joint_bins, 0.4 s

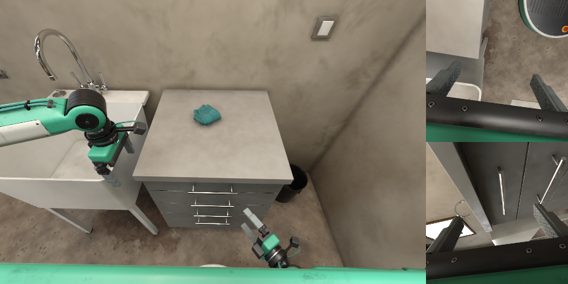R joints 17 53 -93 118 -87 -51 -152, 352 -113 791, 81 57 -10, -9 -5 -99, 110. L joints 92 65 -95 130 89 -87 -26, 435 276 1003, -1 0 -100, -100 1 1, 110. Torso joints 670. Base. Camera 132 2 1458, 66 1 -75, 2 -100 0

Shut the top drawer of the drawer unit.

126 132 127 131 124 126 129 255 128 128 128 128 128 128 128 254 128 128 128 128
